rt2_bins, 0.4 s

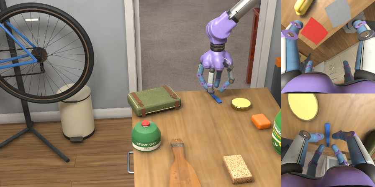R 564 -579 50, 0 0 -100, 84 -54 0, 44, tips 0 -32 179, 31 0 179, 0 31 179, -31 0 179. L 444 406 285, 0 0 -100, 0 -100 0, 195, tips 0 110 179, 110 0 179, 0 -110 179, -110 0 179. Camera 1023 828 885, -8 -86 -51, -99 12 -3

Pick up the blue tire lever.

0 127 126 112 128 128 128 197 128 128 128 128 128 128 128 128 128 128 128 128 128 128 128 128 128 128 0 128 128 128 128 128 128 128 128 128 128 128 128
